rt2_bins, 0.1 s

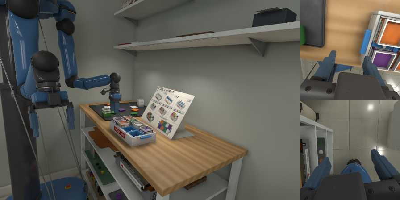R 309 -488 1005, 20 -24 -95, -76 -65 0, 94. L 425 121 907, 0 0 -100, 50 -87 0, 63. Base. Camera 563 -1026 1232, 9 97 -20, 99 -8 6

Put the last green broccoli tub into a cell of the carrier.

0 128 128 128 128 128 128 0 119 144 127 128 128 126 85 128 128 128
